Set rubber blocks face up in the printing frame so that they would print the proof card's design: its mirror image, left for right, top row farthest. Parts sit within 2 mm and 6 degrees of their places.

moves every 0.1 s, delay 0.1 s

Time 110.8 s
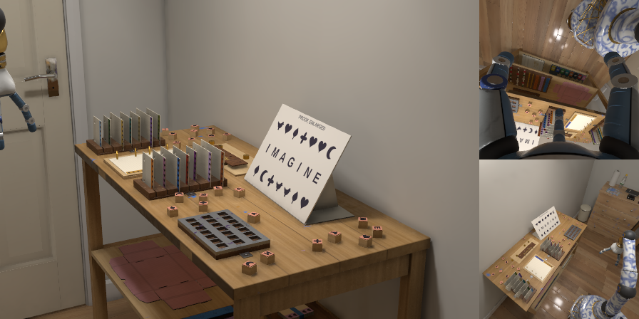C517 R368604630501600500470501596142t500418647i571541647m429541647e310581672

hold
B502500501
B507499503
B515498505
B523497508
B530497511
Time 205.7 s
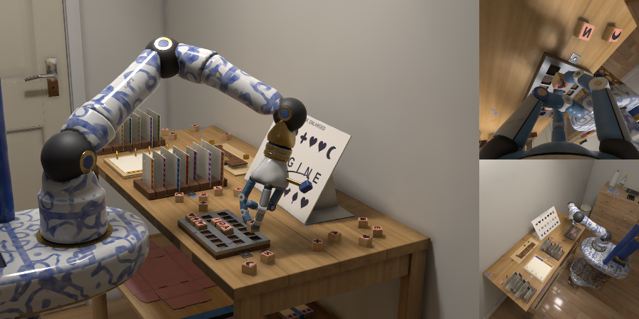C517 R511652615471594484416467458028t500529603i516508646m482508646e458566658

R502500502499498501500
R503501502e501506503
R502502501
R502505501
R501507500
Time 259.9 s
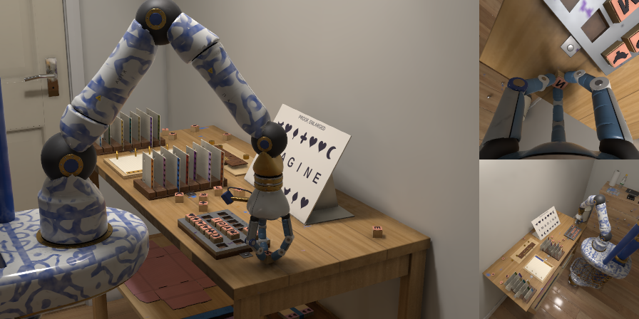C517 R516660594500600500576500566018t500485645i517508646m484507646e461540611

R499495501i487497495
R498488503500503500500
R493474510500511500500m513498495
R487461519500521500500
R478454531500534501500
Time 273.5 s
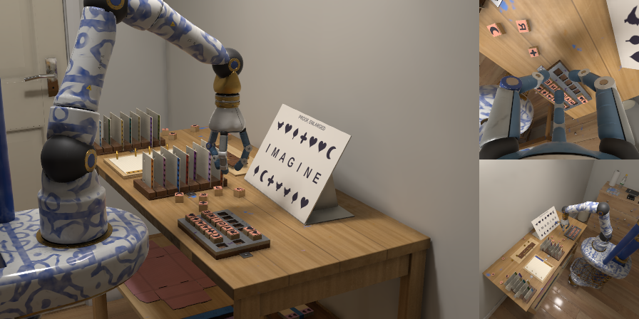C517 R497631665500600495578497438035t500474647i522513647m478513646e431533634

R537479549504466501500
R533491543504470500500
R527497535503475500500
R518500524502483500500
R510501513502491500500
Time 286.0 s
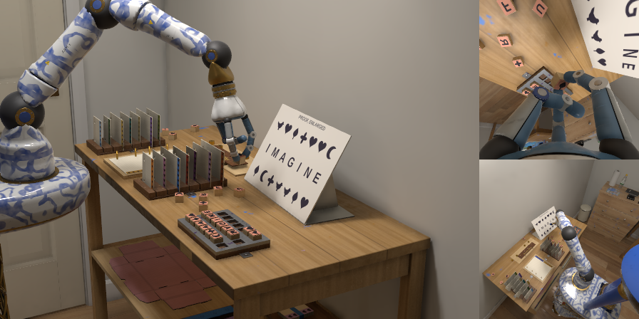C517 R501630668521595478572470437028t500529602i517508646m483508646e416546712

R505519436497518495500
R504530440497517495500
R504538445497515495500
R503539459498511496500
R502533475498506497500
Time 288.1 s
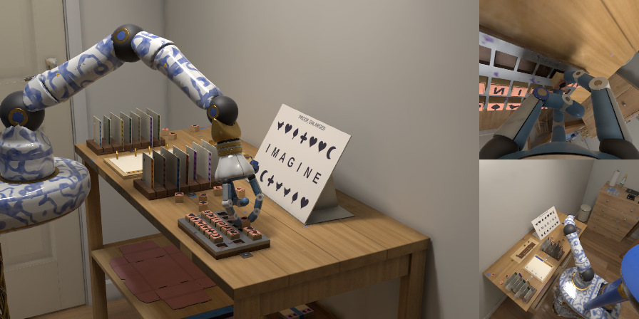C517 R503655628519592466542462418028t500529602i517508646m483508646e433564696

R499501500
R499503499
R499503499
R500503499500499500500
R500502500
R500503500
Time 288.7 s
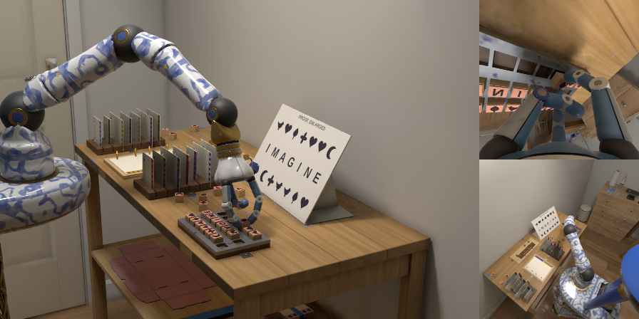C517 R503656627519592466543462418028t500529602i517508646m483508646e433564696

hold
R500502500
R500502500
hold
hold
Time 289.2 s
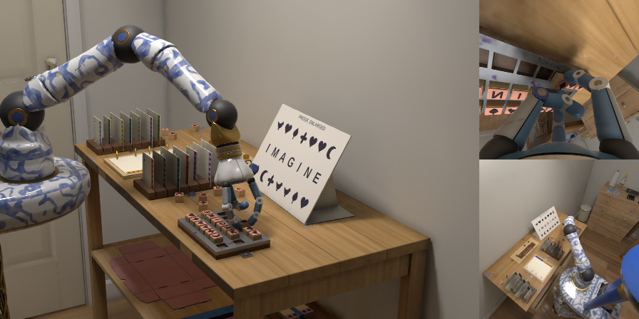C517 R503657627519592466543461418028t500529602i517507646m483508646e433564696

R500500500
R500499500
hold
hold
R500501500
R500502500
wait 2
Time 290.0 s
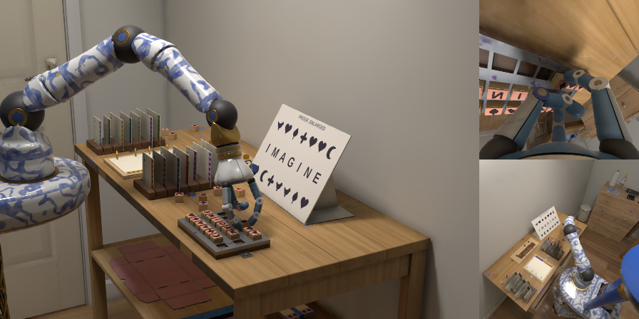C517 R503657627519592466543461418028t500529602i517508646m483508646e434564696

R499500500
R499499501
hold
hold
R500501500
R500502500
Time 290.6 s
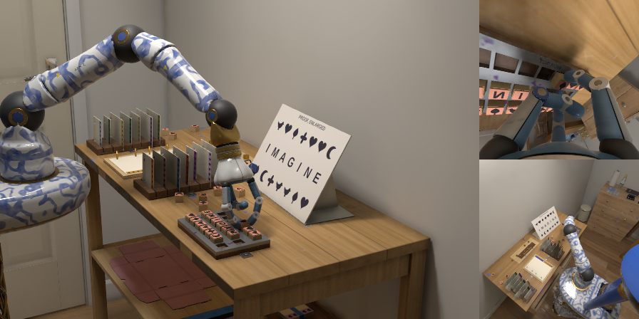C517 R502657628519592467543462418028t500529602i517508646m483508646e433564696

hold
hold
R500500500
R500499500
hold
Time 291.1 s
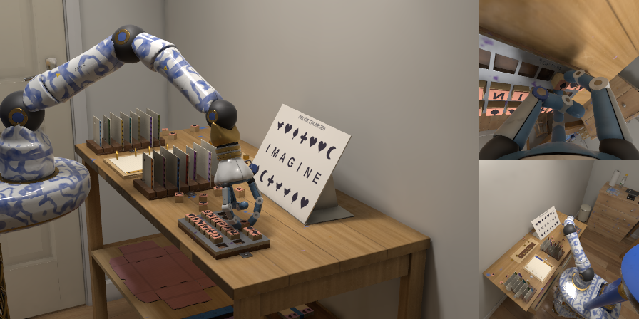C517 R502657628519592466543462418028t500529602i517508646m483508646e433564696

hold
R500500500
R500501500
R500502500
hold
hold
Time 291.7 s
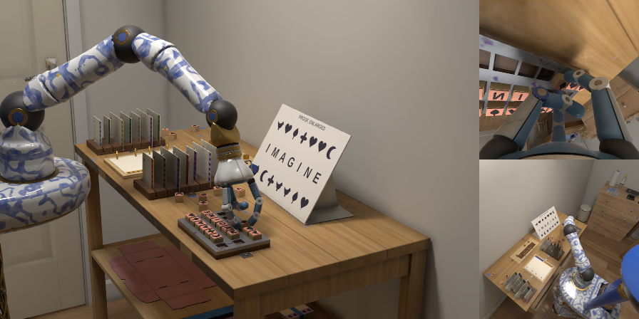C517 R502657628519592467543462418028t500529602i517508646m483508646e434564696

hold
R500500500
R500501500
hold
R500501500
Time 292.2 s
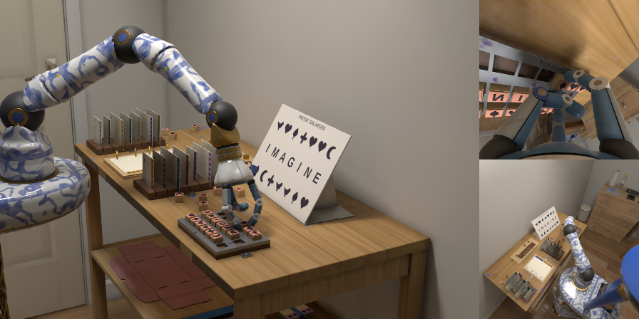C517 R502658628519592467543462418028t500529602i517508646m483508646e434565696

hold
hold
Ri505503500m496502500
Ri504502499m496502499
Ri504502499m496503499
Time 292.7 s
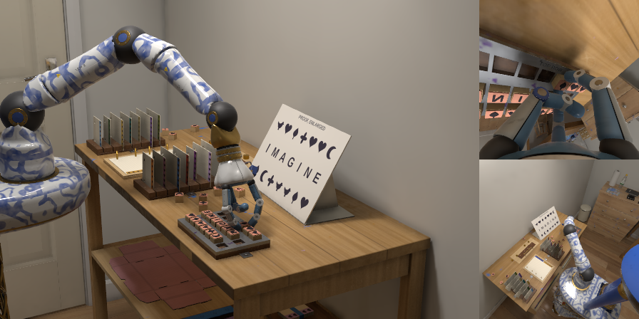C517 R503658628519592467543462418030t500529602i519509646m482509646e434565696

Ri504503500m497502500
Ri502502501m500501501
hold
Rm503499501
Ri499500500m501500501
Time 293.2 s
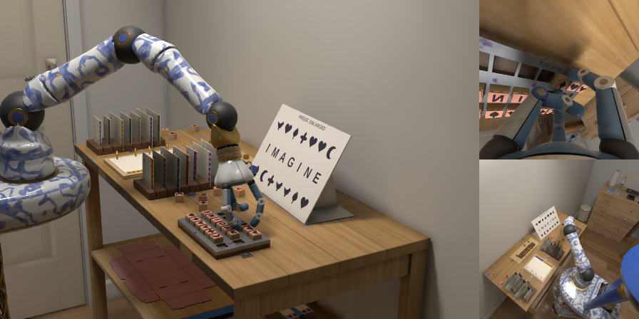C517 R503658628519592467543462418036t500529602i522511646m480511646e434565696

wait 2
Rm500501500
Ri500501500
R500498500t500488521i494498501m503499500
R500492500501501500500t500453542i499501501m498501500
R498485503t500445539i505503500m493504500
R493480511504504500500t500452522i512507500m488507500
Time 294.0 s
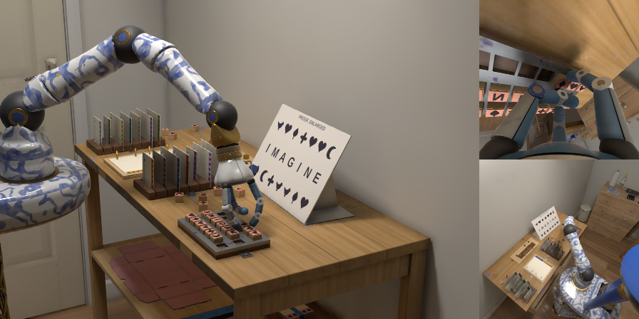C517 R503657628519592467543462418023t500515624i519511647m481511647e433564696

R487479521507508501500t500473506m489506500
R479481532510513502500i507504500m493504500e487482517
R473487542513516503500
R470493549515519503500t500498500
R469498549515520504500
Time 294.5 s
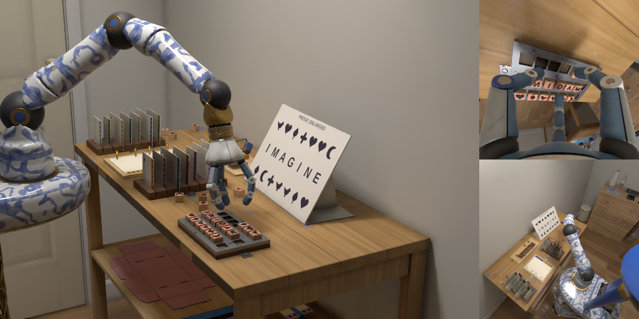C517 R495648641513596477529474408055t500465646i531518647m469518647e427555702

R469503548514520506500
R471508545513518506500
R478514535510514505500
R485516524507509504500
R492514513504505503500
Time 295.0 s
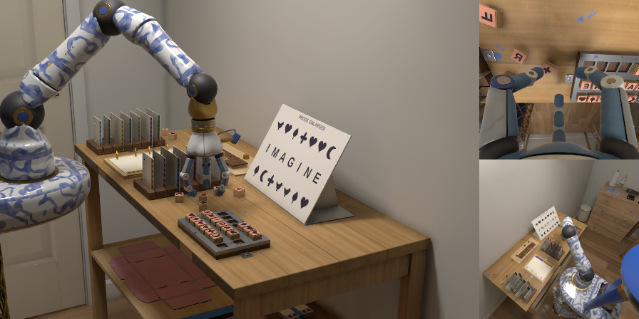C517 R480650665503600497499497400056t500464646i531518647m469518647e420549709

R497508505
R499503501
R500501500
hold
hold
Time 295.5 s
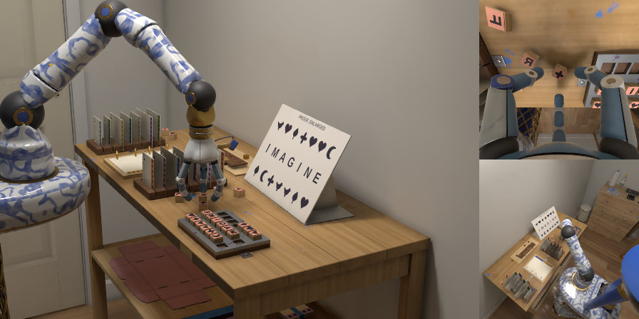C517 R478654668500600500494500400056t500464646i531518647m469518647e421550710

Rt500502500i497498500m503498500
R501502500t500505500i495497500m505497500
R501504500
R501506500t500504500i495497500m505497500
R501506501t500504500i496498500m504498500
R501506501t500501500i499499499m501499499
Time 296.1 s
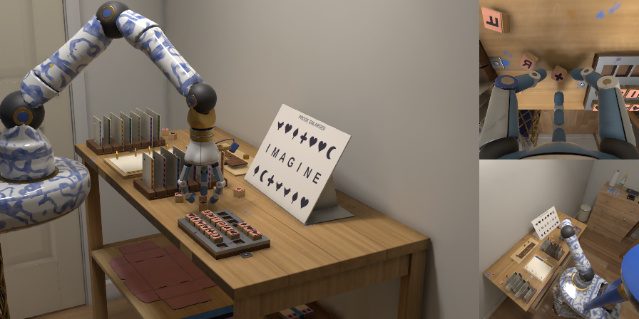C517 R479656668500600500494500400044t500469646i526515647m474515647e422551710

R501505500t500504499i494497498m505497498
R500505500t500502500i499499500m501499500
R500506500t500502500i497498500m503499500
R500506500t500504499i494497498m506497498
R500504500t500500501i501501500m499501500
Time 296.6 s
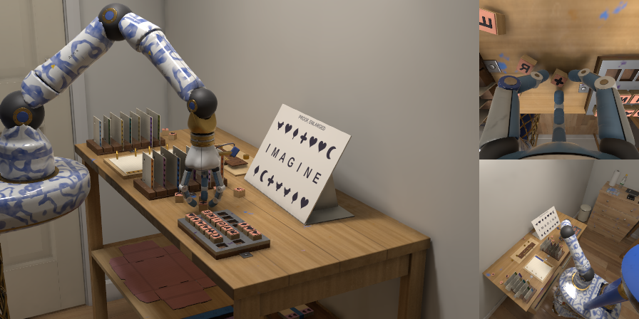C517 R479659668500600500494500400036t500473646i522513646m478513646e423552710

R500502500m498501501
R500501500
Ri502501501
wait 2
Rt500506499i496497500m504498500
hold
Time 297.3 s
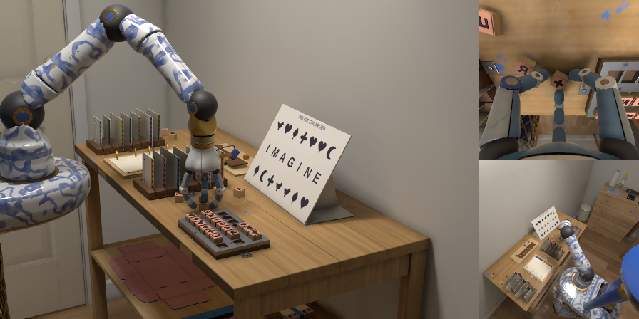C517 R479660668500600500494500400038t500473647i523514647m477513647e424553710

Rt500506500i496497500m504497500
Rt500505500i496498500m504497500
Rt500504500i496498500m504497500
Rt500502499i497499499m503499499
Rt500504498i493497497m506497497
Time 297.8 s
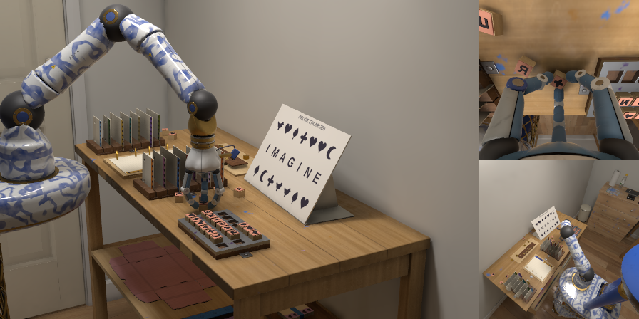C517 R479660668500600500494500400024t500481647i518510647m482510647e424553710

Rt500507497i490494495m510495495
Rt500507497i489494495m511495495
hold
Ri489497495
Rt500502499i489498495
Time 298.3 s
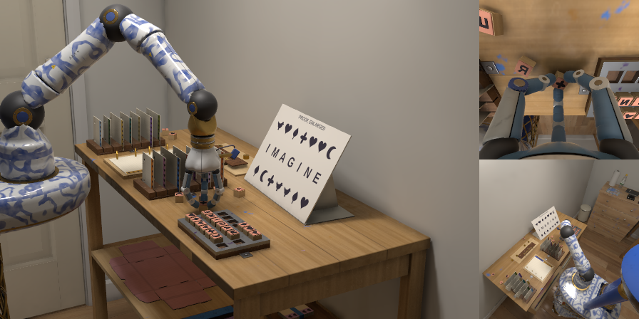C517 R479660668500600500494500400018t500485645i517507646m483508646e424553710

Rm511497495
R500497500
R501493499500499501500i489499496
R505483492500496500500
R512472480500492500500
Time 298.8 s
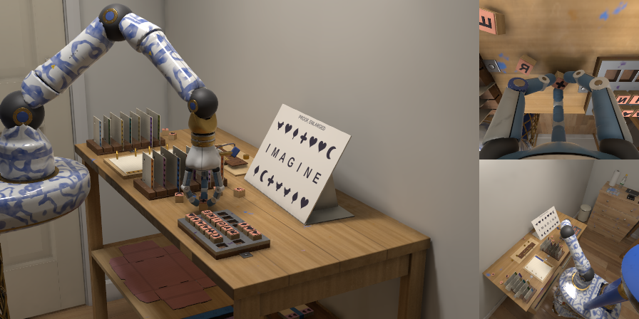C517 R479658668500600500496500400018t500485645i516508646m483508646e424552710

R520470467500487500500
R528478455499481499500m512498495
R532490448499478499500
R532499446500478499500
R529508452500480499500i488499495
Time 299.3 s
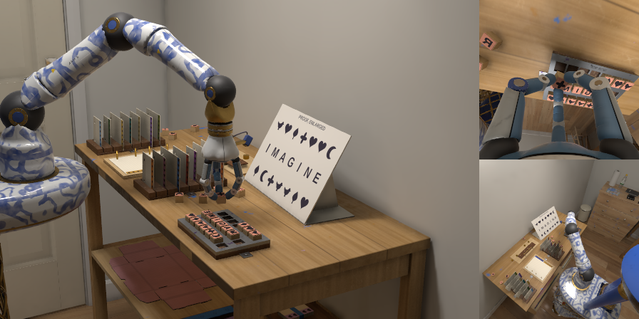C517 R492647647500600499525499403018t500485645i516508646m483508646e428557697

R522515464499485499500
R514516477499490498500
R507512489t500501499
R502506497m512498495
Rt500501500
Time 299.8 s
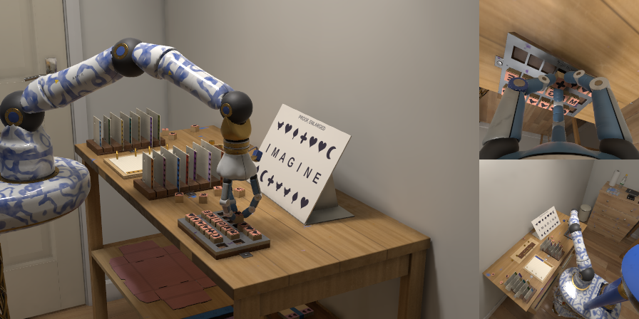C517 R500653633501600499544498410018t500485644i516508646m483508646e435570682

R500501500
R500500500500500500500m512499495
R500500500
hold
R501501500498499499500
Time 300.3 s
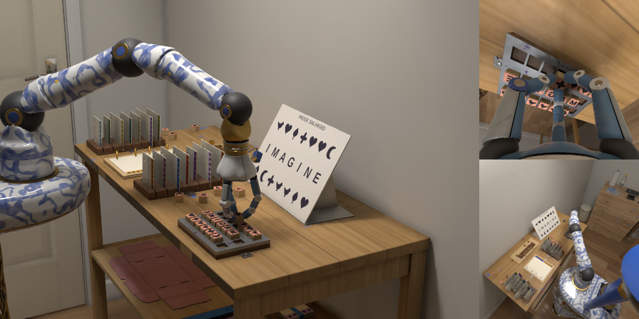C517 R500654633502600499544498410019t500485645i516508646m483508646e435570682

R501503500495496498500e501497513
R500503500494496498500
R500504501t500500499
R500504500m513498495
R500505500
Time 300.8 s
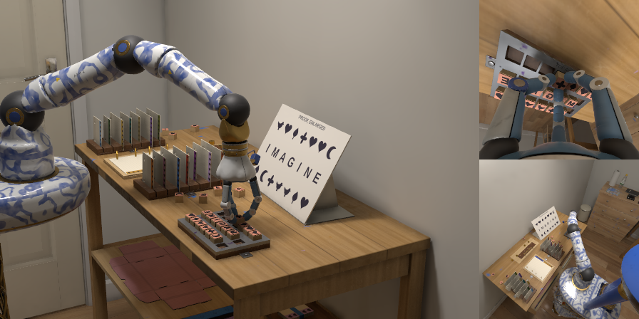C517 R500656633504600493547492412019t500485645i516508646m483508646e436569686

R500504500t500500501i488499495
R500503500
Rt500504498i491496495m510496495
Rt500504498
Ri491496496
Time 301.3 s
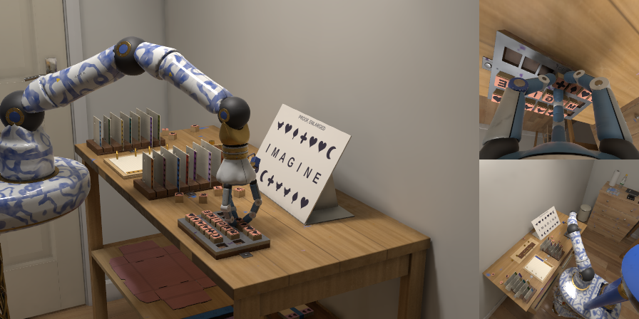C517 R500657633504600493547492412018t500485644i516508645m483508646e436570686

Rt500497499i502502500m497502500
Rm498502499
Rt500497499i502503499
Rt500495500i502503499m497503500
Rt500494501i503502500m498501501
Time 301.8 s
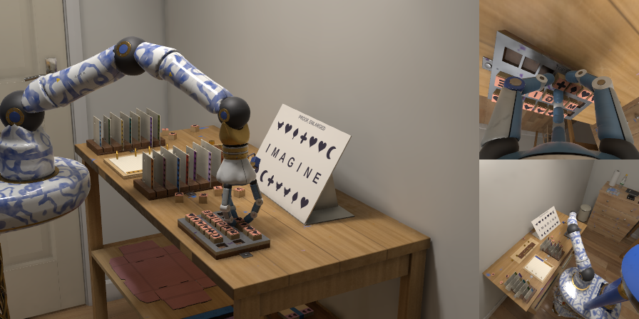C517 R500657633504600493547492412024t500482643i519510645m481509645e436570686

Rt500494502m499501501
Rt500496502i501501501
Rt500497502m501500501
Ri500500501
Ri500500501m501501501
Rt500499500
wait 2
R500492501500499500500t500501500i501501500m498501499
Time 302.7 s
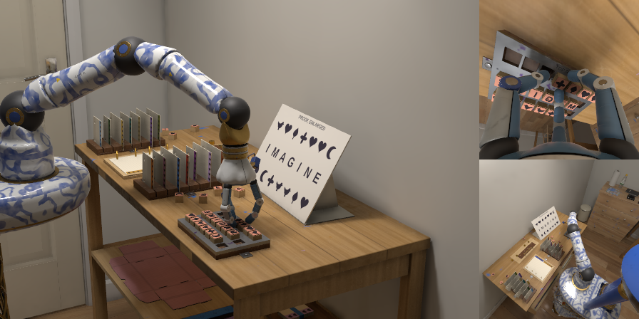C517 R500657633504600493547492412033t500474646i521512646m480511647e436570686

R500483503500496500500m498501499
R502476511499488501500m498501500
R504474519499479502500
R505478524499472502500
R505485525499470502500
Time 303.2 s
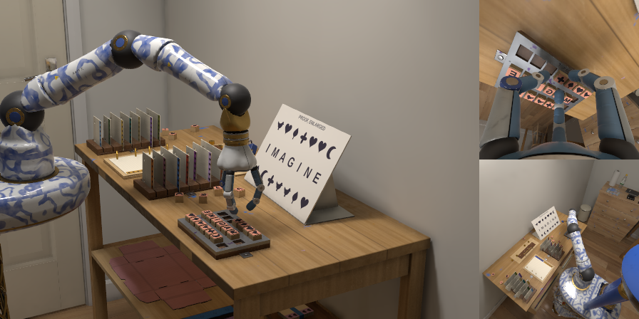C517 R501649637504600492561492421035t500475646i522513646m479513646e434565688

R503493519499478502500
R502498511500487501500
R501500504
hold
hold
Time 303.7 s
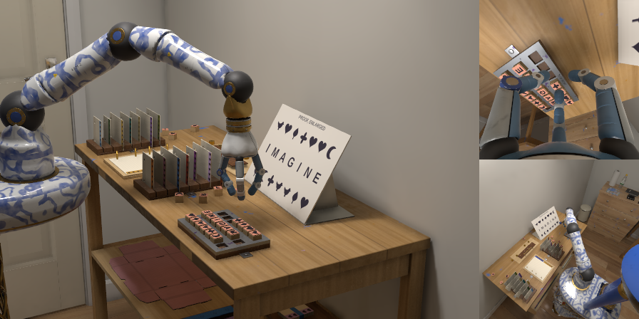C517 R502645645504600493584492446035t500475646i522513646m478513647e432562691

Rt500506501i502501500m497501500
Rt500511497
Rt500516492i502501500
Rt500516491m499501500
Rt500515490
Rt500514490
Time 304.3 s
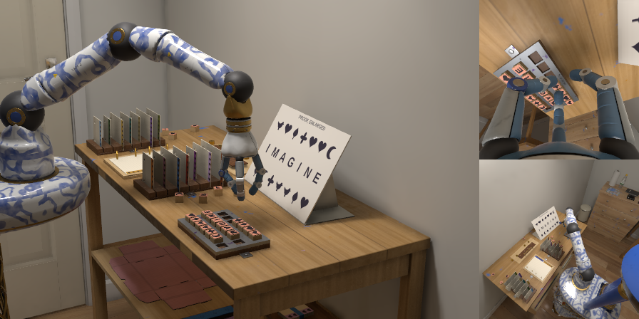C517 R503645645504600493584492446027t500491640i524514646m476514647e432562691

Rt500512490
Rt500510492
Rt500509493
Rt500509492
Rt500509489
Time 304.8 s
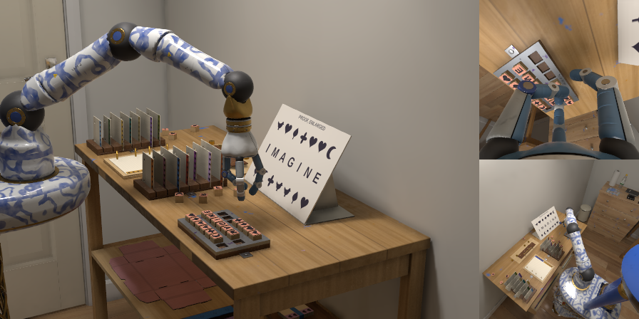C517 R503645645504600493583492446028t500510626i524514646m476514647e432562691

Rt500509491
R500499500t500509490
R500498501t500508491
R500495502t500505493
R499492505500499500500t500502495
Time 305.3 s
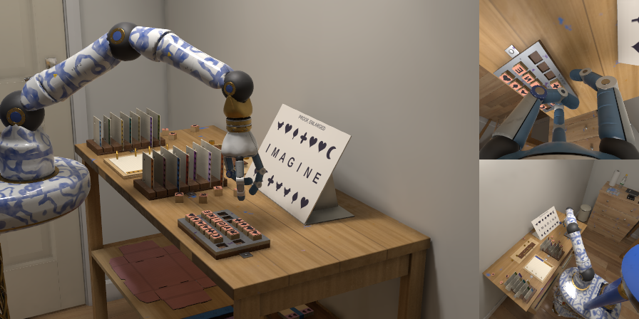C517 R503644645504600493583492446038t500524611i524514646m476514647e432562691

R498488512500497500500t500501497
R497487529501495499500t500501497
R496487546501493498500t500501497
R495490557501491497500t500501497
R494493561501489497500t500500497
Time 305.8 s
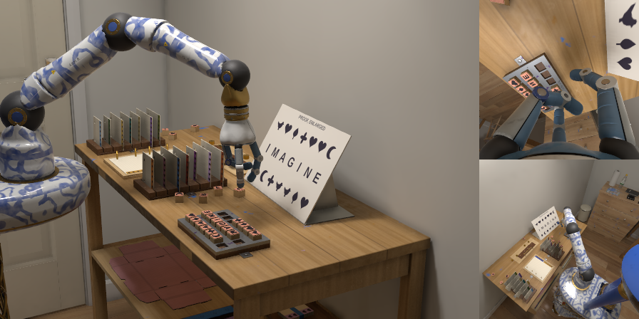C517 R502639657507600494587491451040t500527605i524514646m476514647e427555697

R494496562501489497500t500500497
R495497562501489497500t500500497
R496497562501489497500
R496498563501489497500
R497499562501489497500t500501501
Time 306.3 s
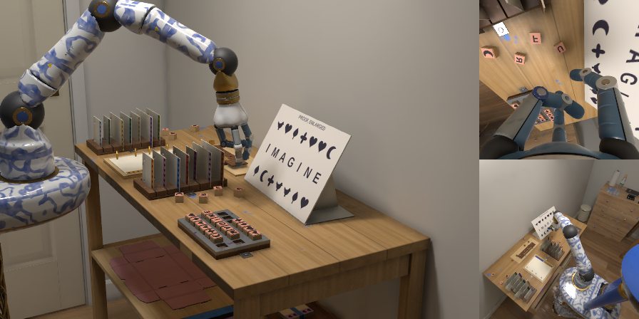C517 R500637689514599497594486469040t500527600i524514646m476514647e417546710

R498500562501489497500
R500501562501488496500t500501502e492501522
R502502562501488496500t500500502
R506504562500487496500
R510505561500487496500
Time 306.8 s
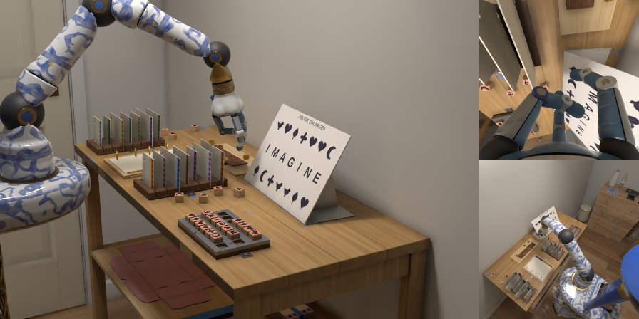C517 R500637722521598501597480489041t500529602i524514646m476514647e412545721

R516508559500486495500
R522511556500486494500
R530515551500485494500
R537518545500485495500
R541522537500485495500
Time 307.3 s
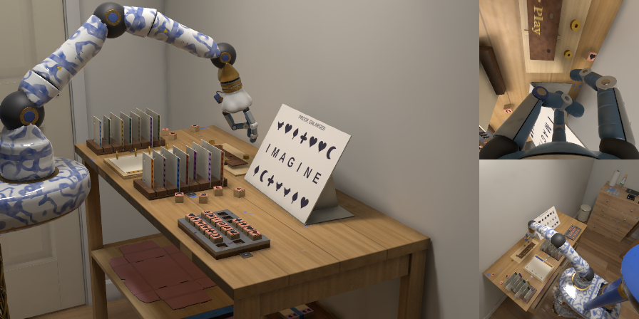C517 R511642752527596506595472513040t500528603i524514646m476514647e418556732

R540525529500487495500
R530525519501491496500
R519522509501495497500
R509513503
R504506500
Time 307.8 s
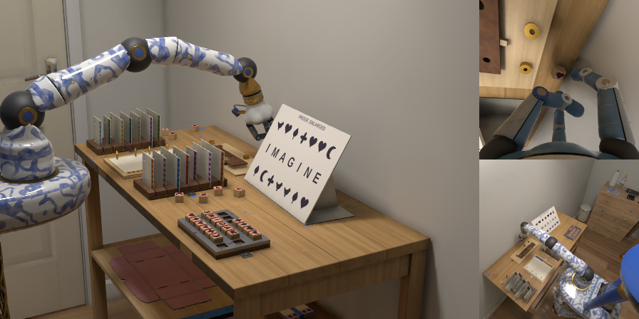C517 R527653766531594511589467531040t500528603i524514646m476514647e431579735

hold
hold
hold
hold
R500502499500498500500
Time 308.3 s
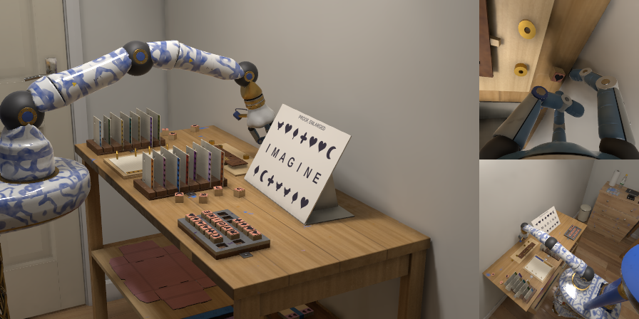C517 R528655766532594511589466531040t500528603i524514646m476514647e432580734

R500505497500497500500
R500508497500497500500
R499510497
R499510499500499500500
R500509499
